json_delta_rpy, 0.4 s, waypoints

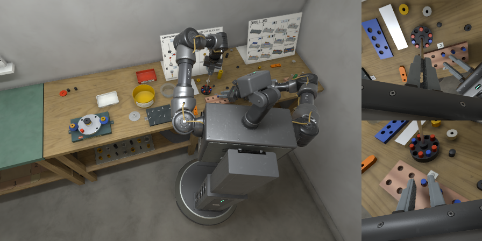R 514 3 60, 32 70 -64, 91 -42 0, 23. L 579 104 197, 0 0 -100, -17 -98 0, 7. Base. Camera -361 281 1244, 48 -1 -88, 7 -100 4

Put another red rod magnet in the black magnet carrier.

{"right": {"position": {"x": 5.9, "y": 9.5, "z": -8.2}, "rotation": {"roll": -0.1, "pitch": 0.2, "yaw": -0.3}}, "left": {"position": {"x": -0.5, "y": -0.5, "z": 0.7}, "rotation": {"roll": 0.0, "pitch": -0.1, "yaw": 0.2}, "grip": 0.00}}
